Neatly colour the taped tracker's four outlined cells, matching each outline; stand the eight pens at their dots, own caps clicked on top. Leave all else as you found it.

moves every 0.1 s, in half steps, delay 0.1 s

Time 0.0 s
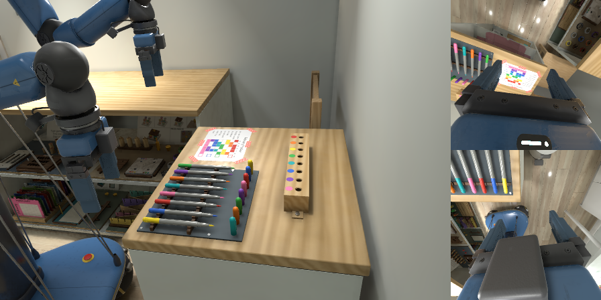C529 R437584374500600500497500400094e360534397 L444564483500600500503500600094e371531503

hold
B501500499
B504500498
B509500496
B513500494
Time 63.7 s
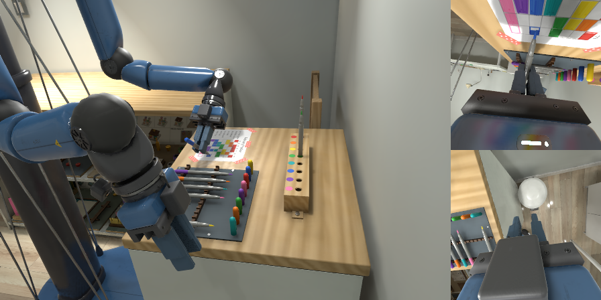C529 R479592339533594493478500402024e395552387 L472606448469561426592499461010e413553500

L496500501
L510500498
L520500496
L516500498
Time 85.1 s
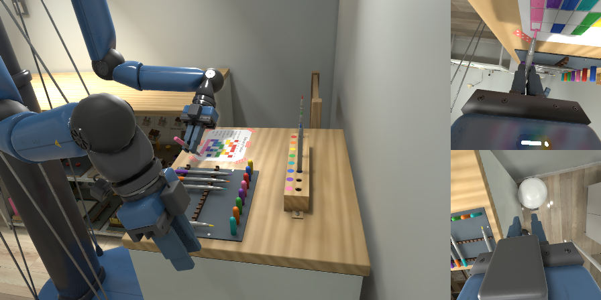C529 R479592339533594493478500402024e395552387 L466606448469560426592499461010e406554501

L508500498
L518500496
L514500497
L504502499
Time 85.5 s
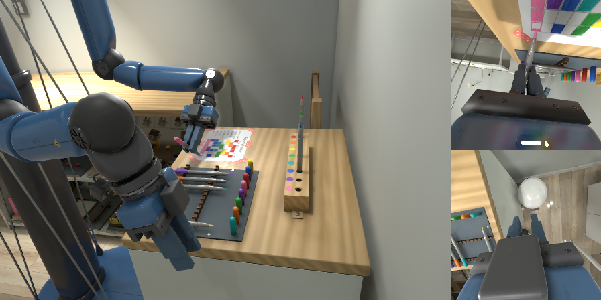C529 R479592339533594493478500402024e395552387 L466606448469560426592500461010e407554501

L490500502
L482500504
L487500505
hold
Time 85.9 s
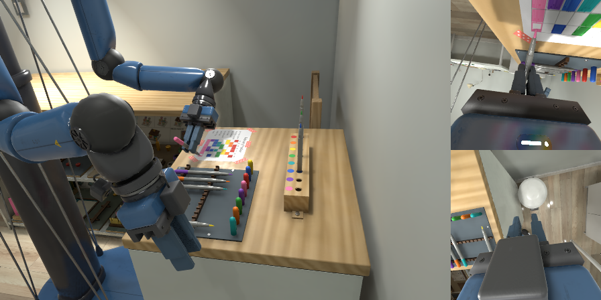C529 R479592339533594493478500402024e395552387 L466606448469560426592500461010e406554501

L508502498
L518500496
L516500498
L506500501
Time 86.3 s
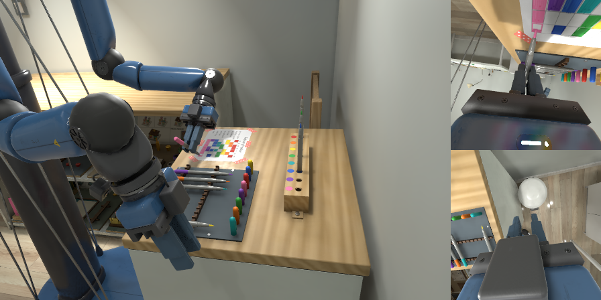C529 R479592339533594493478500402024e395552387 L466606448469560426592500461010e407554501

L493502504
L482500504
L482500504
L495500503
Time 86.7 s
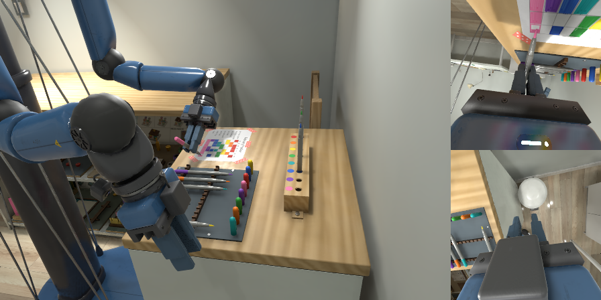C529 R479592339533594493478500402024e395552387 L466606449469560426592500461010e406554501

L510500500
L520500496
L514500497
L504500501
